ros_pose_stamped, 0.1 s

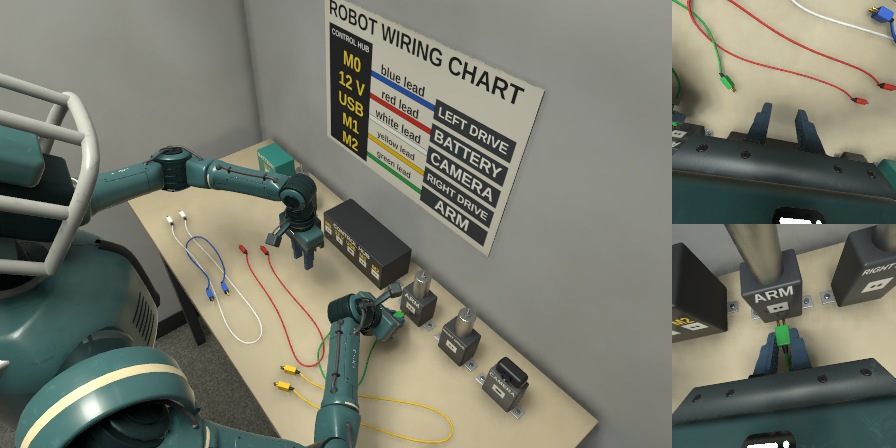R 604 -133 46, 70 -1 -71, 0 -100 1, 17. L 499 86 131, 0 1 -100, -1 100 1, 34. Base. Camera 123 -541 954, 43 57 -70, 80 -61 0
right_pose: {position: {x: 0.6041, y: -0.1329, z: 0.0464}, orientation: {x: 0.925, y: 0.001, z: 0.379, w: 0.005}}
right_gripper: {position: 0.0168}
left_pose: {position: {x: 0.4989, y: 0.0861, z: 0.1306}, orientation: {x: 0.005, y: -1.000, z: -0.004, w: 0.001}}
left_gripper: {position: 0.0339}
base: {forward: 0.0000, left: 0.0000, turn_left: 0.000}

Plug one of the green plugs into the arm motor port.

right_pose: {position: {x: 0.6051, y: -0.1331, z: 0.0464}, orientation: {x: 0.925, y: 0.001, z: 0.379, w: 0.005}}
right_gripper: {position: 0.0000}
